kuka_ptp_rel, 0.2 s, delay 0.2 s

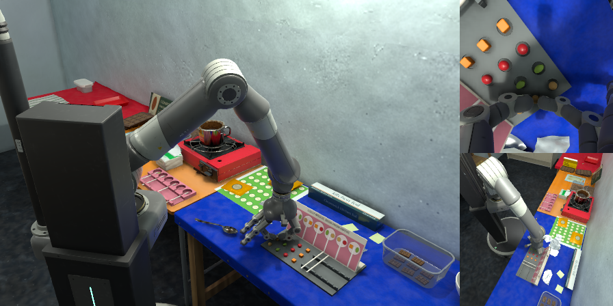R joints 78 44 19 111 -34 36 -151, 293 -435 16, -1 3 -100, -17 99 3, 6, tips 0 -17 158, 30 116 164, 0 12 160, -30 117 163. Torso joints 631. Base. Camera -798 -481 917, 87 17 -46, 18 -98 -1

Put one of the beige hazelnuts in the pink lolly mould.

PTP_REL {A1 0.57, A2 -1.36, A3 0.65, A4 0.34, A5 0.28, A6 1.24, A7 -0.85}
GRIP(1.6)
SET_index({index_x 0.0, index_y -0.5, index_z 0.0})
SET_ring({ring_x 0.0, ring_y -2.2, ring_z 1.3})
